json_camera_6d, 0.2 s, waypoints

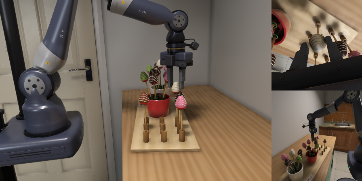R 148 -21 796, 5 96 26, 68 16 -72, 38. Base. Camera 371, -5 -96 -26
{"arm": {"position": [0.148, -0.021, 0.796], "rotation": [0.731, -0.212, 0.648, 0.680, 0.159, -0.716], "gripper": 0.038}, "base": [0.000, 0.000, 0.000]}

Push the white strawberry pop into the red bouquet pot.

{"arm": {"position": [0.149, -0.005, 0.800], "rotation": [0.731, -0.220, 0.646, 0.680, 0.160, -0.715], "gripper": 0.038}, "base": [0.000, 0.000, -0.001]}
